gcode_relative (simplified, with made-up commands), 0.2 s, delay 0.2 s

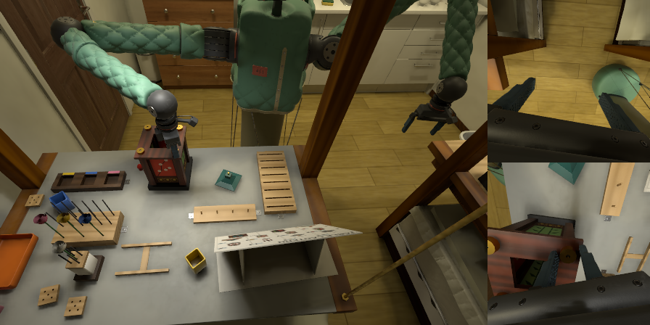R 556 -324 236, 0 0 -100, 89 46 0, 36. L 289 659 205, 0 0 -100, 0 -100 0, 110. Base. Camera 1149 -37 937, -63 -3 -78, -10 99 3

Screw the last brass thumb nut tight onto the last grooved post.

T1 G91 G1 X-0.3 Y0.3 Z0.0 A0.0 B0.0 C-0.1 S10.2
